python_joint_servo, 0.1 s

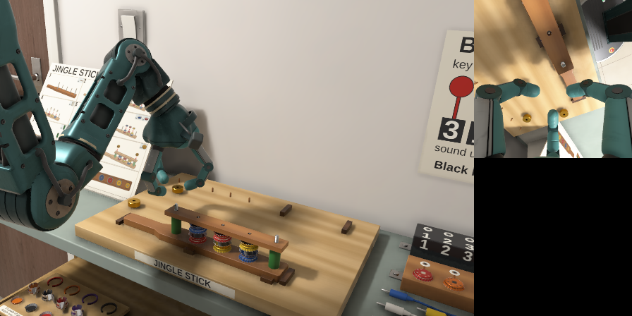R joints -9 9 123 -38 -108 -136, 422 -11 101, 0 -1 -100, -58 82 -1, 46, tips 0 -31 136, 27 16 136, -27 16 136. Torso joints 696. Base. Camera -133 -460 414, 82 46 -33, 50 -86 5
arm.servo_j([-0.160, 0.162, 2.155, -0.662, -1.888, -2.379])
arm.gripper.move(0.046)
arm.move_thumb(0.000, -0.031, 0.136)
arm.move_index(0.027, 0.016, 0.136)
arm.move_middle(-0.027, 0.016, 0.136)
torso.move(0.696)
base.move(0.000, 0.000, 0.000)

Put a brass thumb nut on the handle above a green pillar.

arm.servo_j([-0.313, 0.193, 2.077, -0.697, -1.903, -2.276])
arm.gripper.move(0.047)
arm.move_thumb(0.000, -0.032, 0.137)
arm.move_index(0.027, 0.016, 0.137)
arm.move_middle(-0.028, 0.016, 0.136)
